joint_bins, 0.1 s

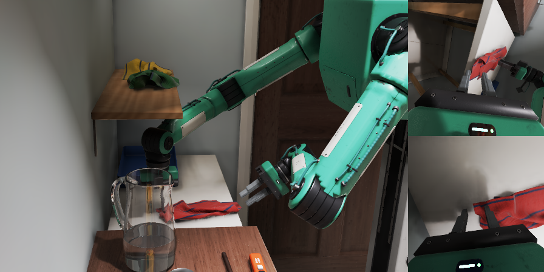R joints 55 13 -77 65 58 -80 -47, 637 -52 15, -1 0 -100, -99 -13 1, 40. L joints 34 10 -105 106 -22 -102 18, 369 -57 35, 80 2 -60, 59 12 80, 27. Torso joints 727. Base. Camera 639 1175 618, -10 -95 -30, -99 10 2

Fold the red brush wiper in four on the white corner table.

128 128 128 128 128 128 128 93 125 127 134 128 130 127 135 62 128 128 128 128
